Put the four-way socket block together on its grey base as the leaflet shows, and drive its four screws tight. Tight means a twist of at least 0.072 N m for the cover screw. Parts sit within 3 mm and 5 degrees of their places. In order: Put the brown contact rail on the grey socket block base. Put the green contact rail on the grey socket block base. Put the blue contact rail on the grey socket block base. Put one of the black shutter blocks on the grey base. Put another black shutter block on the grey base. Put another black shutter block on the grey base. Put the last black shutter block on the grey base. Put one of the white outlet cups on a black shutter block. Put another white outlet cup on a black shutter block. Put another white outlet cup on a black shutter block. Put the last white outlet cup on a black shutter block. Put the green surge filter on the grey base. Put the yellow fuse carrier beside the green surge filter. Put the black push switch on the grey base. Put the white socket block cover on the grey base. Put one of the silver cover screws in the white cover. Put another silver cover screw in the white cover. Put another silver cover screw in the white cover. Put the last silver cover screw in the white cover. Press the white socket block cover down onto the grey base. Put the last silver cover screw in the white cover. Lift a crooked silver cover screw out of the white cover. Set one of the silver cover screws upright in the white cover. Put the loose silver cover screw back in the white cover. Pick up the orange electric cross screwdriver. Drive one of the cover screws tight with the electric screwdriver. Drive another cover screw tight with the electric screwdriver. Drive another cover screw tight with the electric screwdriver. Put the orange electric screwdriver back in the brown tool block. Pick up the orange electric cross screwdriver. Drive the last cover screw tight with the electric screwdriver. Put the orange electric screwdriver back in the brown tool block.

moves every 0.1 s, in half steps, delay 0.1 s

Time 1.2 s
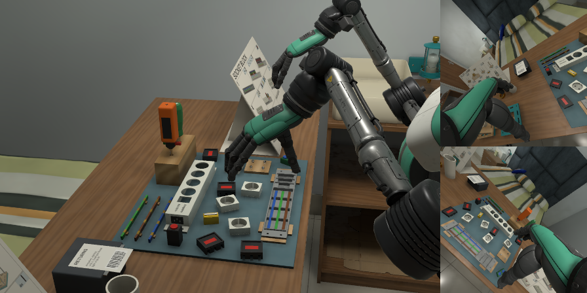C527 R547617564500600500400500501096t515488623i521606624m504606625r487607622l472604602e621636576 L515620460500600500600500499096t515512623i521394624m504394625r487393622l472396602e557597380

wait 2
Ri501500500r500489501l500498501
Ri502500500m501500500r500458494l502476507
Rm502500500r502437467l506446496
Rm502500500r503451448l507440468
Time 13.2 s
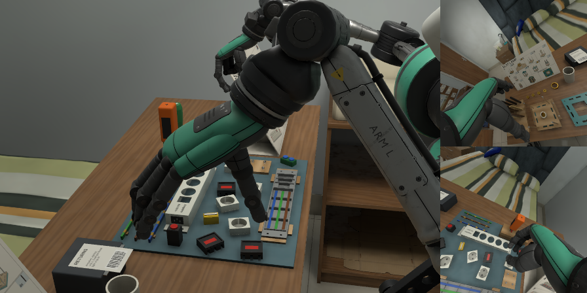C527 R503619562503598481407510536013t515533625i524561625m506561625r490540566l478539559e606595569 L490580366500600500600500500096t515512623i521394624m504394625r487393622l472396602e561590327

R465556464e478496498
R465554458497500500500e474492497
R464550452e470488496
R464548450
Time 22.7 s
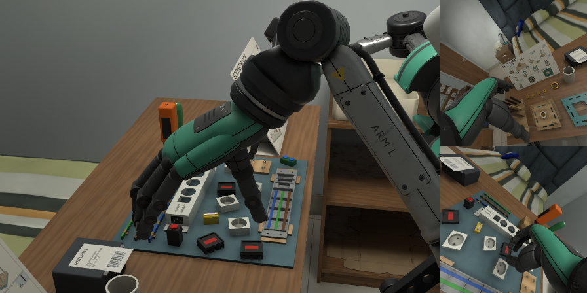C527 R511657546500600500402500522013t515533625i524561625m506561625r490540566l478539559e613590568 L491580365500600500600500500096t515512623i521394624m504394625r487393622l472396602e562590327

hold
hold
R487494497
R469494493
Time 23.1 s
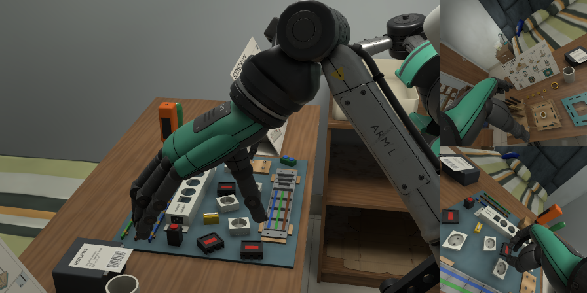C527 R511657546500600500402500522013t515533625i524561625m506561625r490540566l478539559e613590568 L490580365500600500600500500096t515512623i521394624m504394625r487393622l472396602e562589327

R442506486500500503500
R417522478
R396538472502500504500
R385546470502500504500
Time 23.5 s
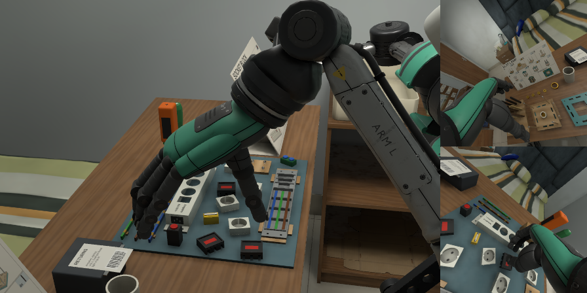C527 R498659543499600499402499522013t515533625i524561625m506561625r490540566l478539559e603595568 L491579365500600500600500500096t515512623i521394624m504394625r487393622l472396602e562589327

R380552469501500506500
R380552469501502506500e391546457
R382554470502502507500e389540446
R382554470
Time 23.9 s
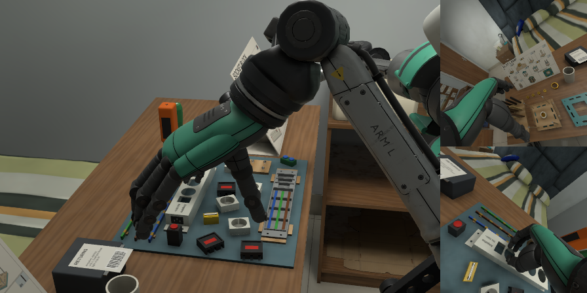C527 R474670538497600500402497522013t515533625i524561625m506561625r490540566l478539559e581605563 L490580366500600500600500500096t515512623i521394624m504394625r487393622l472396602e562589327

R392552474
R408550476502502504500
R433542484
R459534490502500504500
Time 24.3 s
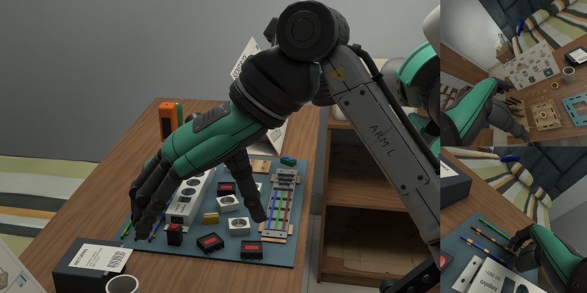C527 R453680533495600501403495523013t515533625i524561625m506561625r490540566l478539559e561612549 L490580365500600500600500500096t515512623i521394624m504394625r487393622l472396602e562589327

R480520496502500504500
hold
R500500500
hold
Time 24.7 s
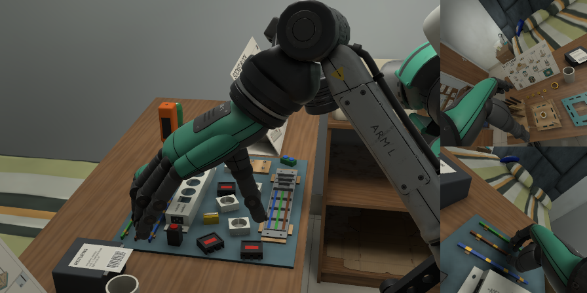C527 R449684532494600501403494522013t515533625i524561625m506561625r490540566l478539559e556615543 L490580365500600500600500500096t515512623i521394624m504394625r487393622l472396602e562589327

hold
R499510504
R499518507
R499526507
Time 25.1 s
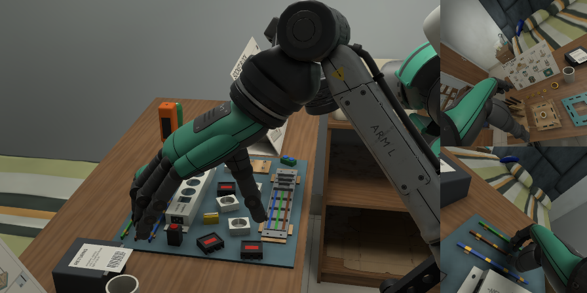C527 R449685533494600502403493522013t515533625i524561625m506561625r490540566l478539559e556615544 L490580365500600500600500500096t515512623i521394624m504394625r487393622l472396602e562589327

R499524504
R502516501
R500504500500500500500
hold
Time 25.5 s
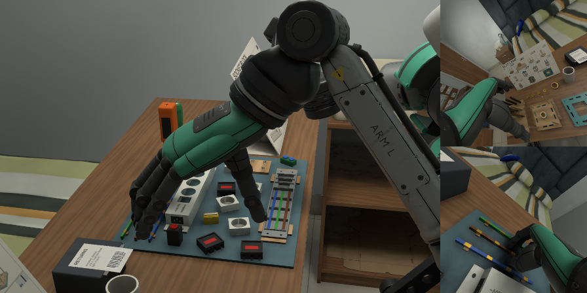C527 R449689533494600502403493522012t515533625i524561625m506561625r490540566l478539559e556617542 L490580365500600500600500500096t515512623i521394624m504394625r487393622l472396602e562589327

Rt500503500i500499500m500498500
Rt500506500i500496500m500495500
hold
Rt500505500i500496500m500495500
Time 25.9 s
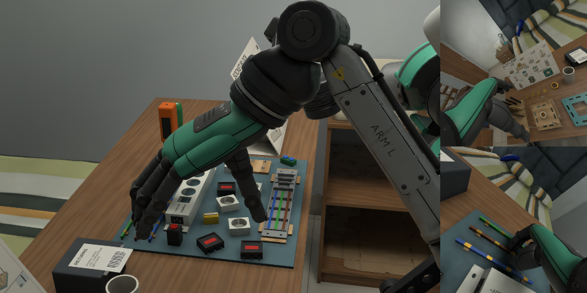C527 R449689533494600501403494522006t515537625i524558625m506557625r490540566l478539559e556617542 L490580365500600500600500500096t515512623i521394624m504394625r487393622l472396602e562589327

Rt500505500i500496500m500495500
Rt500500499m500500499
Rt500505499i499500500m500498499
Rt501511497i499498499m500496498r500500499l501500499
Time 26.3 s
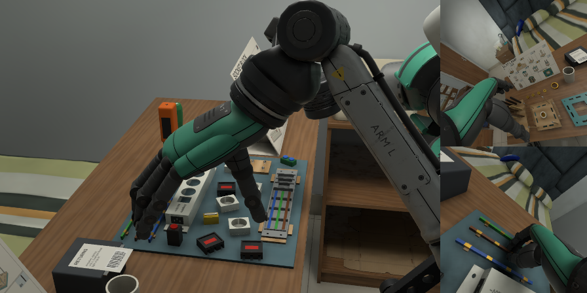C527 R449689533494600502403494522003t515538625i524555625m506556625r490540566l478539559e556617542 L490580365500600500600500500096t515512623i521394624m504394625r487393622l472396602e562589327

Rt501516495i499495498m500493497r500500497l501500497
Rt502516494i499493497m499492496
Rt501516494m499491496r500500497l501500497
Rr500500497
Rr500500497l500500498
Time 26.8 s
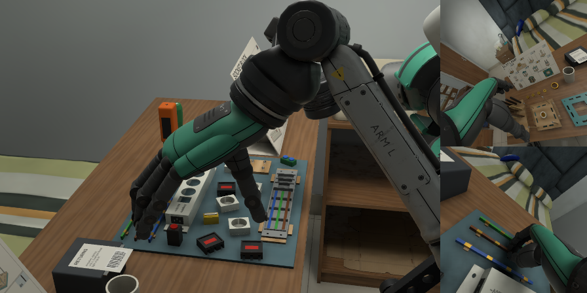C527 R449689533494600502403494522000t515540625i524555625m506555626r490540563l479539556e556617542 L490580365500600500600500500096t515512623i521394624m504394625r487393622l472396602e562589327

Rr500500497l500500498
hold
Rr500501497l500501498
R500490500
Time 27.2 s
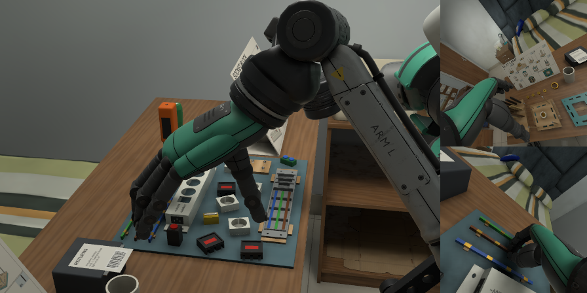C527 R449689533494600502403494522000t515540625i524555625m506555626r491540559l479539554e556617542 L490580365500600500600500500096t515512623i521394624m504394625r487393622l472396602e562589327

R500474500
R510456500r499501499l500501499
R526444503
R556442504e547466556
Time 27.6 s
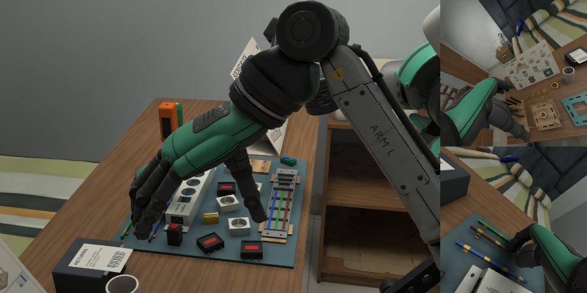C527 R450683533494600502403493522000t515540625i524556625m506555626r490541557l478541552e557615544 L490580365500600500600500500096t515512623i521394624m504394625r487393622l472396602e562589327

R590450507r500501499l500501499e571462571
R617464508
R629478510
R630484508
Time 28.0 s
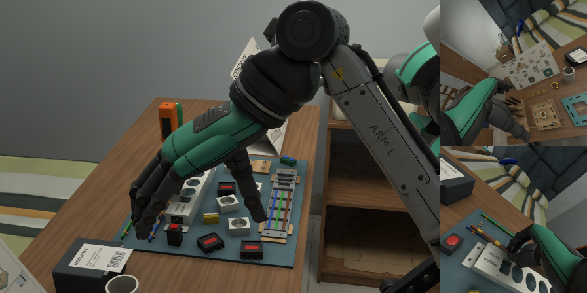C527 R469674534493600502403493523000t515540625i524556625m506555626r490542556l478542551e570609557 L490580366500600500600500500096t515512623i521394624m504394625r487393622l472396602e562589327

R633490508
R633494508
R633496508
R633498508
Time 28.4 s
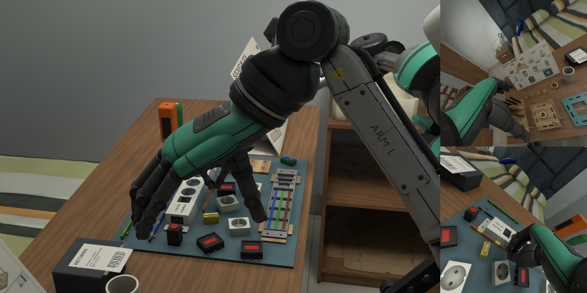C527 R495672535493600502403493523000t515540625i524556625m506555626r490542556l478542551e592602566 L490580365500600500600500500096t515512623i521394624m504394625r487393622l472396602e562589327

R634502507
R634510507e607444499
R631516507e604448490
R616528507e587458486
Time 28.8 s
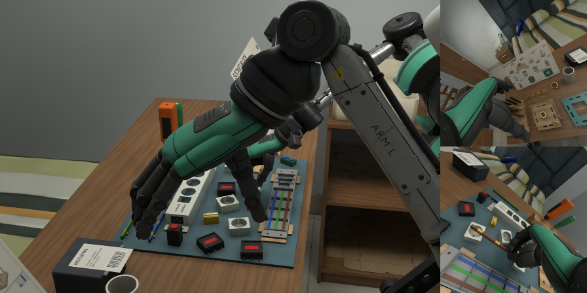C527 R521672536493600502403493522000t515540625i524556625m506555626r490542556l478542551e613590568 L490580365500600500600500500096t515512623i521394624m504394625r487393622l472396602e562589327

R594544505e557474487
R561552504
R527550502
R507536501
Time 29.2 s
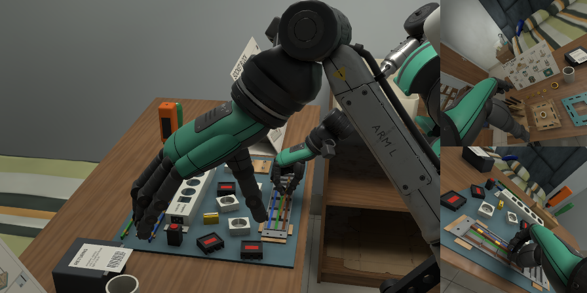C527 R538680537493600501403493523000t515540625i524556625m506555626r490542556l478542551e625585566 L491579365500600500600500500096t515512623i521394624m504394625r487393622l472396602e562590327

hold
R500504500
hold
hold
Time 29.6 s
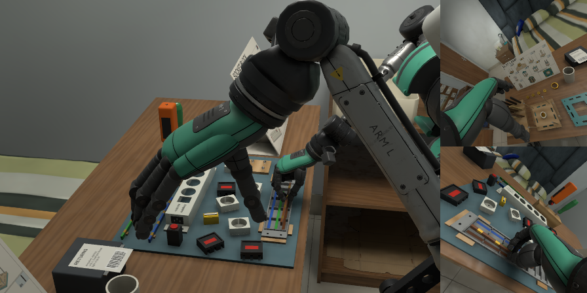C527 R538684537494600501403494522000t515540625i524556625m506555626r490542556l478542551e623587566 L490580366500600500600500500096t515512623i521394624m504394625r487393622l472396602e562590327

R500498497500496500500
R499500494500494500500
R499502494
R498504496
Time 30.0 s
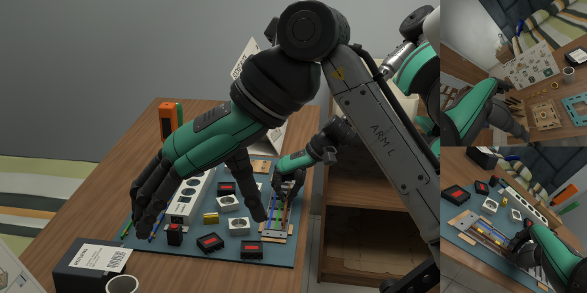C527 R538684536494600501402494520000t515540625i524556625m506555626r490542556l478542551e623587566 L490580366500600500600500500096t515512623i521394624m504394625r487393622l472396602e562590327

R497504500
R499506502
hold
R501504498
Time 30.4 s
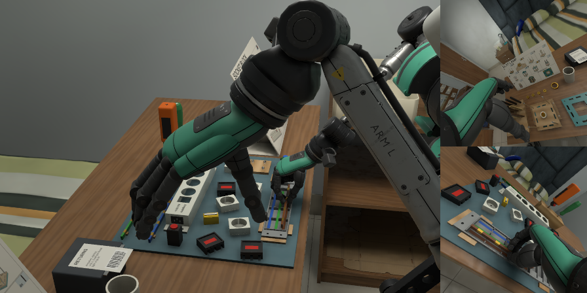C527 R538685536494600501402494520000t515540625i524556625m506555626r490542556l478542551e622587567 L490580365500600500600500500096t515512623i521394624m504394625r487393622l472396602e562590327

R504502498
R507502498
hold
R500502500
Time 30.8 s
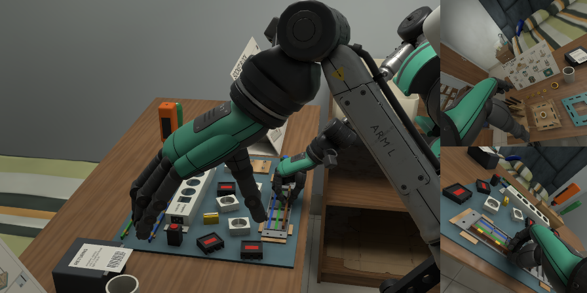C527 R538686536494600501402494520000t515540625i524556625m506555626r490542556l478542551e622587567 L490580365500600500600500500096t515512623i521394624m504394625r487393622l472396602e562590327

R497504500
hold
R500502500
hold
hold
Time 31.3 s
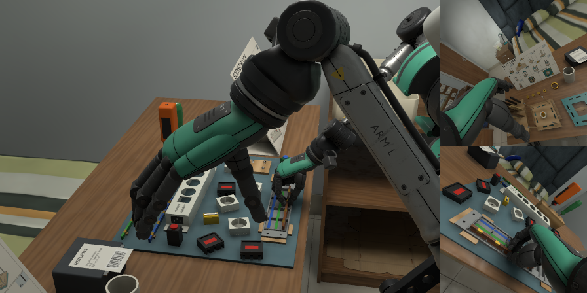C527 R538686536494600501402494520000t515540625i524556625m506555626r490542556l478542551e622588567 L490580365500600500600500500096t515512623i521394624m504394625r487393622l472396602e562590327

Rt501511496i499495498m500494497r500501500
Rt500504499i500498499m500498499
Rt500499500i500501500m500501500r500499500
Rt500498500i500501500r500499500
Rt500498500i500502500m500501500
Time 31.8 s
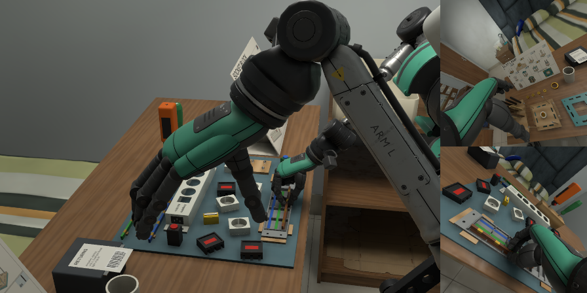C527 R538686536494600501402494520002t515539625i524557625m507557626r490542556l478542551e622588567 L490580365500600500600500500096t515512623i521394624m504394625r487393622l472396602e562590327

Rt500497500i500502500m500502500
Rt500492500i500505500m500505500r500500501l500499501
Rm500504499r500498503
Rt500495500i500501500m500502499r500499506l501498505
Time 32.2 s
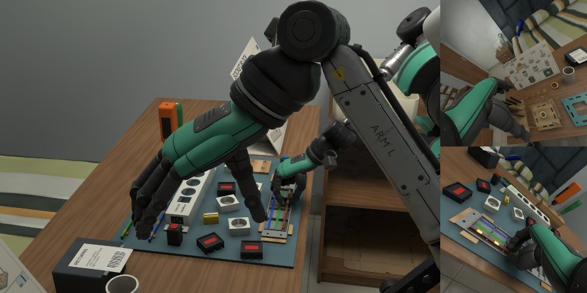C527 R538687536494600501402494520011t515534625i524561625m507560626r490542557l478541551e622588567 L490580365500600500600500500096t515512623i521394624m504394625r487393622l472396602e562590327

Rt500499500i500498500r500499504l501499503
Rt500501500m500499500l501499505
R500496500r500500502l500499504
R500492500r500500502l500499504
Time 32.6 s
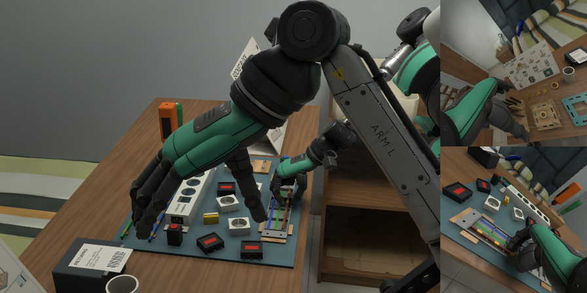C527 R538687536494600501402494520013t515532625i524560625m507561625r490540562l479540557e622588567 L490580365500600500600500500096t515512623i521394624m504394625r487393622l472396602e562590327

R494482501r500500502l500500502
R486474499r500500502
R458464494r500500502
R430460491r500500502
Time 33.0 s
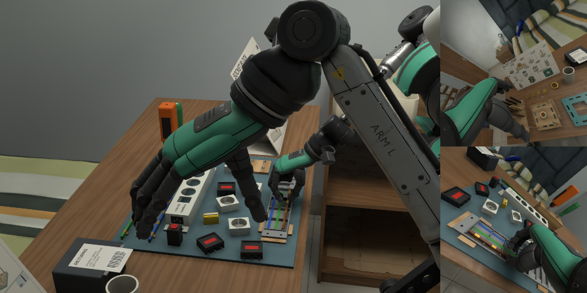C527 R536683536494600501402494520012t515533625i524560625m507560625r490540565l478539559e622587567 L491579365500600500600500500096t515512623i521394624m504394625r487393622l472396602e562590327

R399466487
R381474488
R371482484500502500500
R371486484
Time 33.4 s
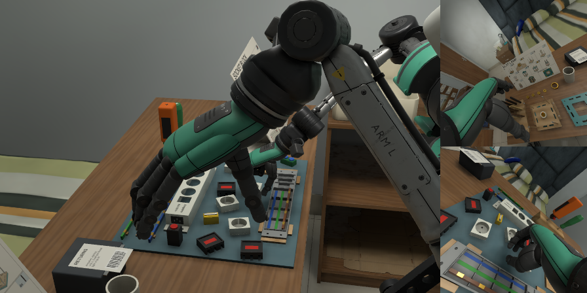C527 R515677534494600501402494520012t515533625i524560625m507560625r490540566l478539559e611592568 L490580366500600500600500500096t515512623i521394624m504394625r487393622l472396602e562590327

R372490483
R371492484e398542476
R371494484e396534466
R369496486e398532458
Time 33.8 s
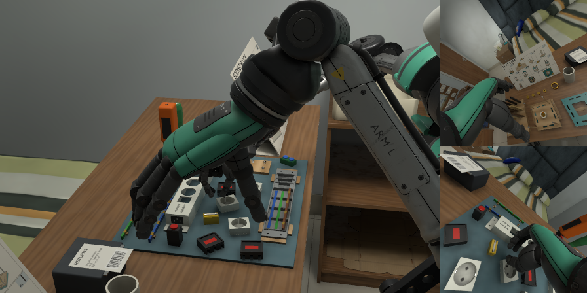C527 R489675531495600501402495521012t515533625i524560625m507560625r490540566l478539559e590603566 L490579366500600500600500500096t515512623i521394624m504394625r487393622l472396602e562589327

R369500486502502501500e398528448
R372504486e399526438
R372506486e400522426
R374512487502502504500e405522414
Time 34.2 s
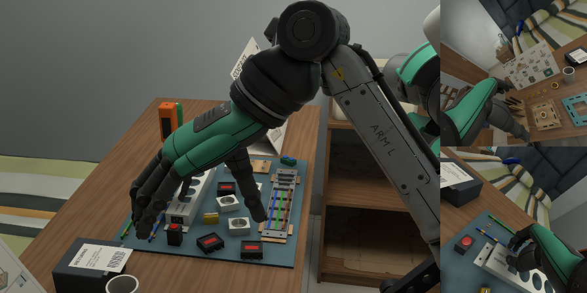C527 R463675528495600501402495521012t515533625i524560625m507560625r490540566l478539559e569608556 L490580366500600500600500500096t515512623i521394624m504394625r487393622l472396602e562589327

R385522489
R404532491
R437536495502502501500
R464534499
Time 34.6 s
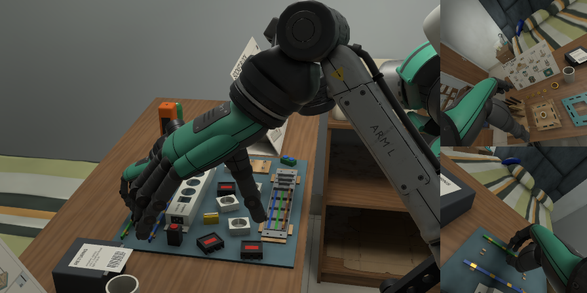C527 R442680526495600500403495522012t515533625i524560625m507560625r490540566l478539559e551613538 L490580365500600500600500500096t515512623i521394624m504394625r487393622l472396602e562589327

R486522504
hold
hold
hold
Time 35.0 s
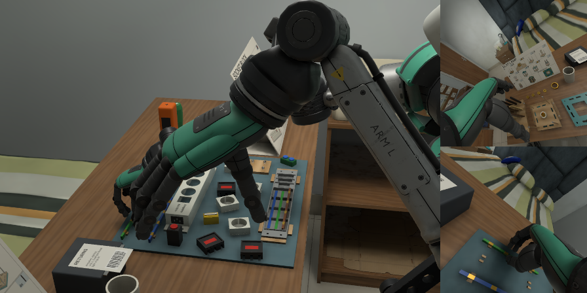C527 R439684526495600501403494522012t515533625i524560625m507560625r490540566l478539559e547615530 L490580365500600500600500500096t515512623i521394624m504394625r487393622l472396602e562589327

hold
R500510500
R498520499502500501500
R498524499
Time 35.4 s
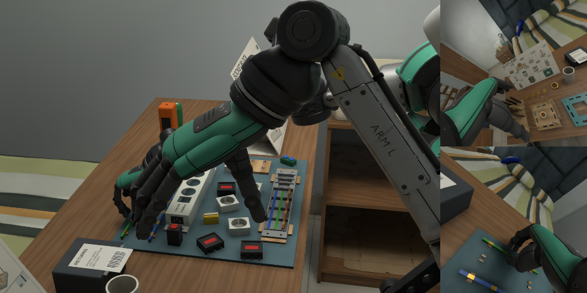C527 R439685526494600501403494522012t515533625i524560625m507560625r490540566l478539559e547615530 L490580365500600500600500500096t515512623i521394624m504394625r487393622l472396602e562589327

R499522502
hold
hold
hold
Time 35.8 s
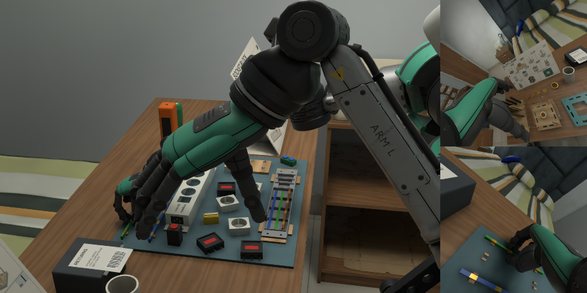C527 R438689526494600502403494522012t515533625i524560625m507560625r490540566l478539559e546618527 L490580365500600500600500500096t515512623i521394624m504394625r487393622l472396602e562589327

R502500501t500503500i500498500m500497500
Rt500506500i500496500m500495500
Ri500495500m500495500
Rt500505500i500495500m500495500
Rt500505500i500495500m500495500
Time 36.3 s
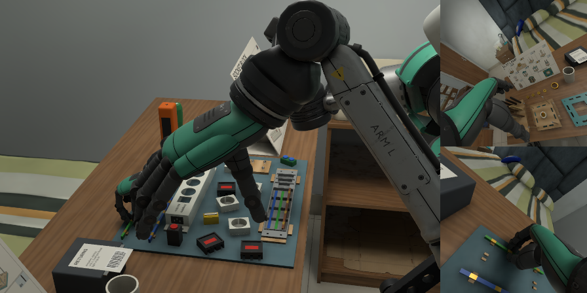C527 R438689526494600502403494522003t515537625i524556625m507556625r490540566l478539559e546618528 L490580365500600500600500500096t515512623i521394624m504394625r487393622l472396602e562589327

Rt500503498i499499499m500499499
Rt501509496i498497498m499497497r500500498l500500499
Rt501514494i498495497m499494496r500500497l501500497
Rt501514495i498493498m499493497r500500497
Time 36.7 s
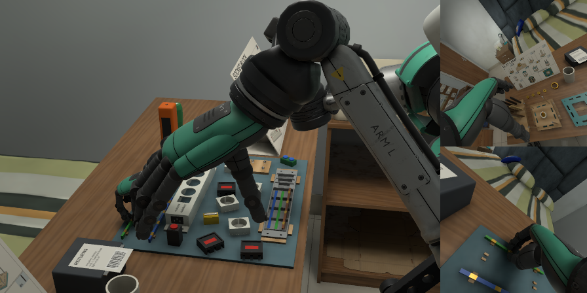C527 R438689526494600502403494522001t515539624i524555625m506555625r490540565l478539559e546618528 L490580365500600500600500500096t515512623i521394624m504394625r487393622l472396602e562589327

Rr500500497l501501497
Rr500500497
Rr500500497l500500498
Rr500500497l500500498
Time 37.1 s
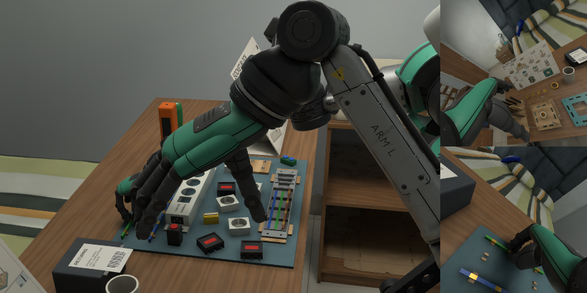C527 R438689526494600502403494522000t515539624i523555626m506555625r490540561l479540555e546618528 L490580365500600500600500500096t515512623i521394624m504394625r487393622l472396602e562589327

hold
R500490500r500501497l500501498
R500474500
R510454500
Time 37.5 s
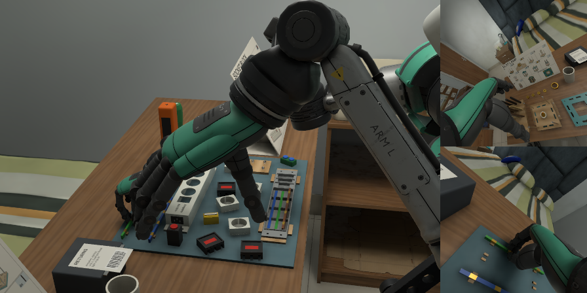C527 R438688526494600502403494522000t515539624i523555626m506555625r491540558l479541553e546617528 L490580365500600500600500500096t515512623i521394624m504394625r487393622l472396602e562589327

R528440500r499501499l500501499
R560440503e549466589
R594452505e571466602
R619468507r500502499l500500499
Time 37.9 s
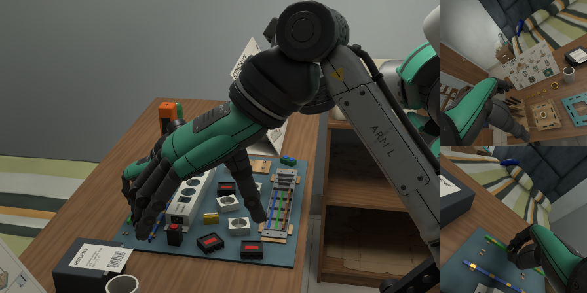C527 R446677526493600502403493522000t515539624i523555626m506555625r490541557l478542552e552613539 L490580365500600500600500500096t515512623i521394624m504394625r487393622l472396602e562589327

R630476506
R636484505
R638490505
R638494505
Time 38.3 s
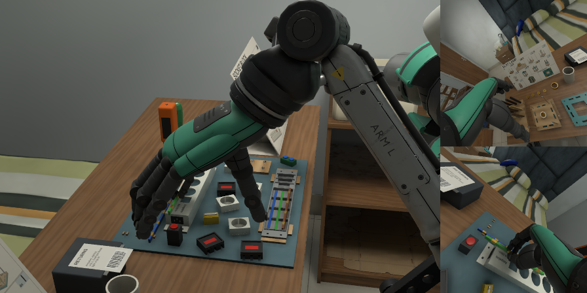C527 R472672527493600502403492523000t515539624i523555626m506555625r490543556l478542551e571608557 L490580366500600500600500500096t515512623i521394624m504394625r487393622l472396602e562589327

R638496505
R638498505
R638502505
R637506504
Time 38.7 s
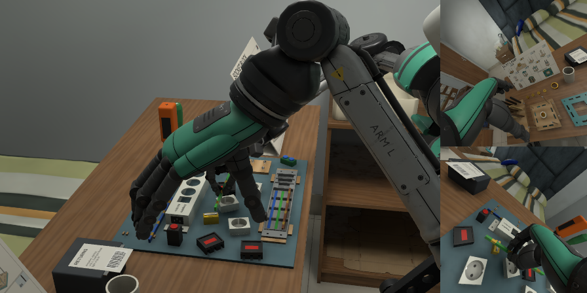C527 R499671527493600502403493522000t515539624i523555626m506555625r490543556l478542551e592602566 L490580366500600500600500500096t515512623i521394624m504394625r487393622l472396602e562589327

R636514505
R624526503e587458501
R603542504e567474498
R571550501
